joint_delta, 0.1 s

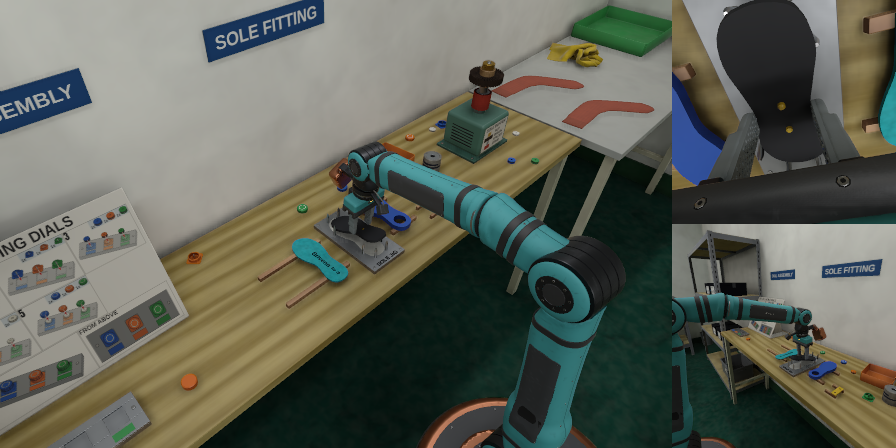R joints 22 1 101 1 73 -6, 646 -232 65, 9 -2 -100, 27 96 0, 49. Camera 176 638 976, 39 -62 -68, -85 -53 -1

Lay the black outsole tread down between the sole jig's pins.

R504481536512419486490
